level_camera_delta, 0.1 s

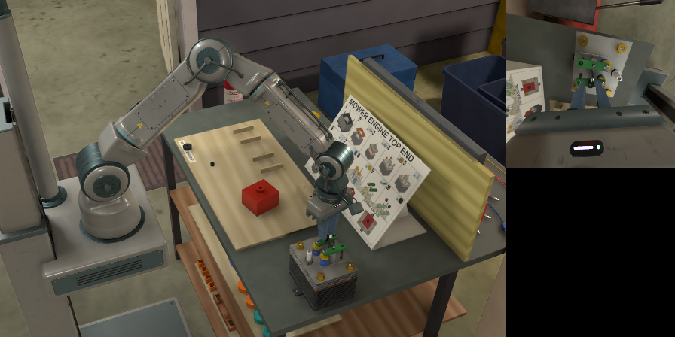R 183 1044 1060, 0 100 0, -78 0 -62, 19. Base. Camera 1926, 0 62 78, 100 0 0

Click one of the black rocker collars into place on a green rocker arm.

R500503500 B500500500
